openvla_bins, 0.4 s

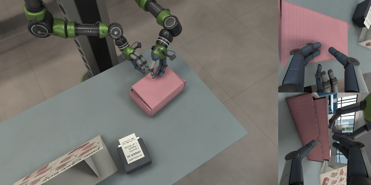R 21 -123 1091, 66 73 -18, 10 -32 -94, 40, tips 0 -29 145, 12 28 147, -12 28 147. L 84 -89 1042, -8 84 53, -70 33 -63, 20, tips 0 19 146, 12 -17 146, -12 -18 146. Base. Camera 1004, -4 -48 -87

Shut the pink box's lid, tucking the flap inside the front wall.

93 133 105 128 128 128 82 128 128 128 128 128 128 128 128 128 123 130 143 122 130 122 42 128 128 128 128 128 128 128 128 128 128 128 128
